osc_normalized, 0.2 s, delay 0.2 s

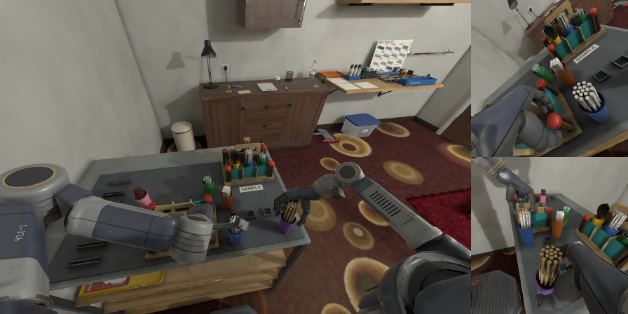R 376 -244 98, -38 32 -87, 65 76 0, 62, tips 15 9 124, 24 85 125, 6 86 125, -10 40 66, -21 40 59. L 374 30 115, 0 0 -100, -100 -1 0, 42, tips 15 -18 124, 24 -75 125, 6 -76 125, -10 -41 63, -22 -40 57. Base. Camera 116 -15 646, 73 -12 -67, -16 -99 0

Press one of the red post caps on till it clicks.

[0.000, 0.000, 0.000, 0.000, 0.000, 0.000, -0.29, 0.000, 0.000, 0.000, 0.000, 0.000, 0.000, 0.000, 0.000, 0.000, 0.000, 0.000, 0.000, 0.000, 0.000, 0.000, -0.001, 0.000, 0.170, 0.000, 0.000, 0.000, 0.12, 0.000, 0.000, 0.000, 0.000, 0.000, 0.000, 0.000, 0.000, 0.000, 0.000, -0.001, 0.009, 0.000, -0.002, 0.007, 0.000, 0.000, 0.000]
